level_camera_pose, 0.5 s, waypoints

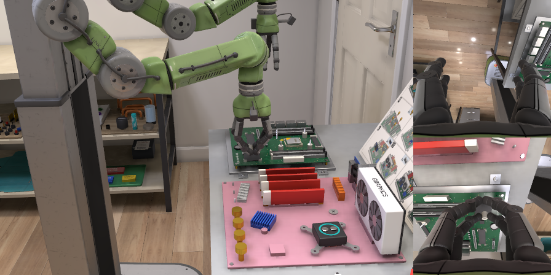R 96 535 1131, 3 100 3, -100 3 0, 0, tips 18 -6 146, 18 7 146, -18 17 147, -18 -7 146. L 173 420 1534, 0 100 0, 6 0 -100, 126, tips 18 74 147, 18 -74 147, -18 -74 147, -18 74 147. Base. Camera 588, -2 41 91, 100 4 0
R524634533503600503400503500000t500500500i500500500m500500500r500500500 L543605633500600500506500400126t500500500i500500500m500500500r500500500 B500500500

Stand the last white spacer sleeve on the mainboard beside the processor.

R524636532500600503400500500000t500503499i500496499m500493498r500505498
